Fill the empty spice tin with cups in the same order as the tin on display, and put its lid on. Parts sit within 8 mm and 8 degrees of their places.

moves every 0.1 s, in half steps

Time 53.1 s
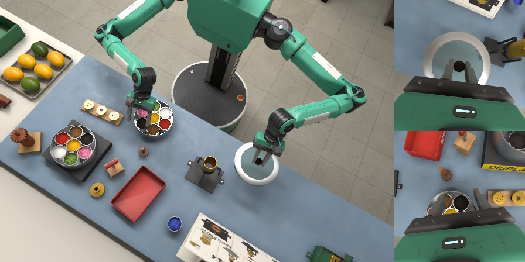C567 R456772371483585450404497526070e420758472 L582762329482587454407500537027e676734391

R388474520501510496500 L466426583500512500500
R388474520500510497500 L452436584500512500500
R388474520500508497500 L433452583500514500500e463496463
R392476518500506497500 L420466580500514500500
R409478516500504497500 L411480573500514500500
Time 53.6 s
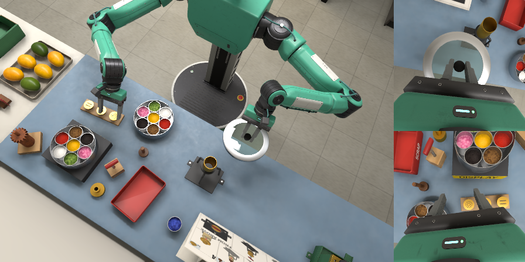C567 R428766375483586451406500533070e411753484 L567749350476587456412500547027e669732385

R432482513 L404492565500516500500
R463488509500502500500 L399504558502516501500
R486494505 L397510554502514501500
L396514549500514500500
L396516543499516502500
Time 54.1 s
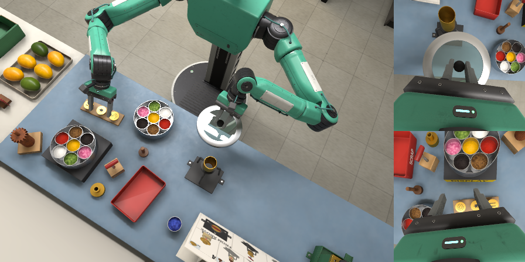C567 R420764376483586452406500534070e409751487 L543751362471587459418500558027e644736370

L394520542499516502500e396516467
L395522540500514500500e397512473
L397524539500514500500e396514480
L396526536500514500500e396516487
L396528536499514502500e402518492
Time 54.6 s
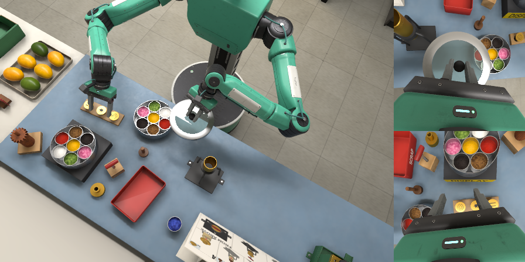C567 R420764376483586452406500534070e409751487 L512758373466587464427500569027e617740364

L396526533499514502500
L396528533500512500500
L397528531500510500500
L399528533500510503500
L403526531500510503500
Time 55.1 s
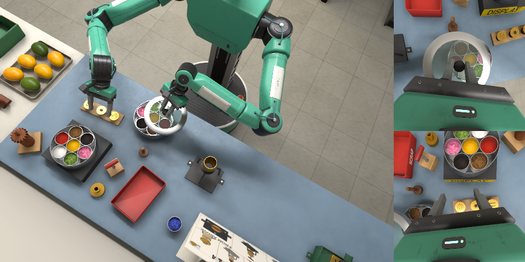C567 R420764376483586452406500534070e409751487 L484766381462587468435500576027e591744365

L419522526
L438516521500504500500
L467508510
hold
hold
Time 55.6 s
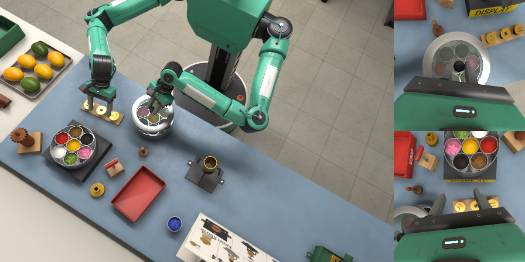C567 R420764376483586452406500534070e409751487 L473770385461587469437500578027e578745368

hold
hold
hold
R504498501
L506496499
hold
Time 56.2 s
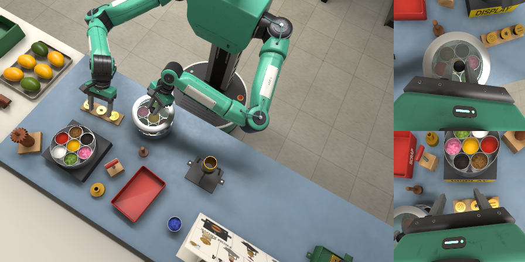C567 R421764376483586452406500534070e409751487 L473770384461587469437500578027e578745368

L504498501
hold
hold
L502518504499500502500
L502540504
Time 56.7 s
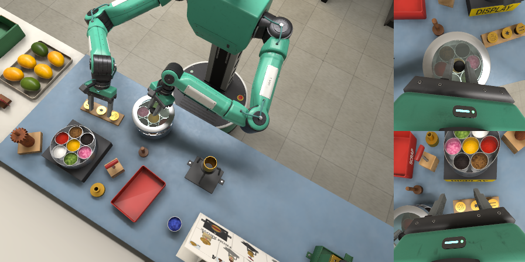C567 R421764376483586452406500534070e409751487 L473773385461586468437500578027e579746368

L502552504
L502548504
L502538504
R504496501 L502528501
L503518500
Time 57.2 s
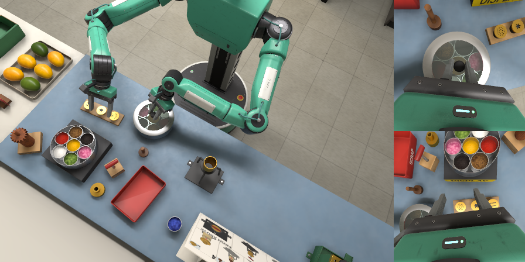C567 R421764376483586452406500534070e409751487 L473784385461586468437500578027e580753369

L503510500
R502498501
L502504501500500500533
hold
hold
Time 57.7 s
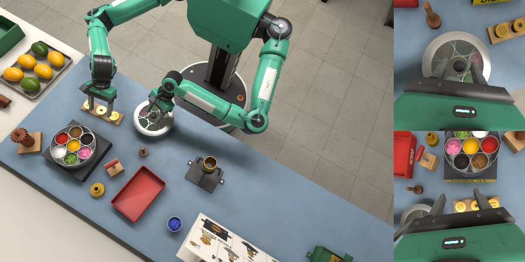C567 R421764376483586452406500534070e409751487 L473785385461586468437500578060e581754370

hold
L504492501
L506466502
L508436506500500500520
L522418520
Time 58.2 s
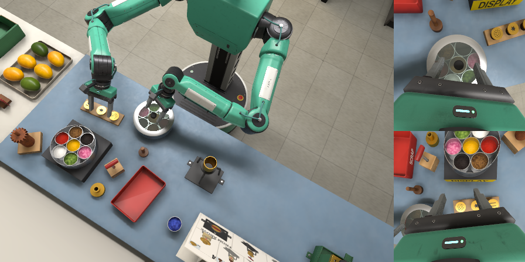C567 R421764376483586452406500534070e409751487 L474777386461586468437500578080e580750369

L541416535
L560424547
L568438553
L563452549
L551462539
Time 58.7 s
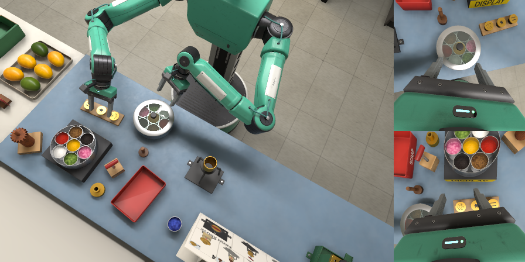C567 R421764376483586452406500534070e409751487 L489760397460586468437500578080e583743366

L530478523
hold
hold
hold
hold
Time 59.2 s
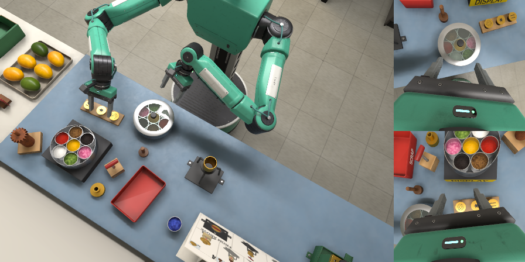C567 R421764376483586452406500534070e409751487 L491758399461586468437500578080e584741366

hold
hold
hold
hold
hold
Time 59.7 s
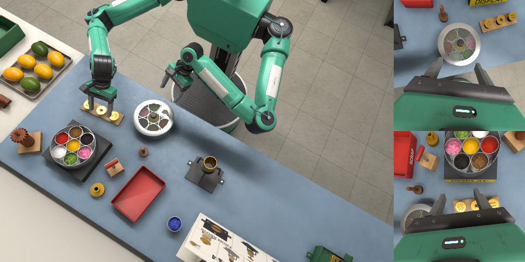C567 R421764376483586452406500534070e409751487 L491758399461586468437500578080e584741366

done
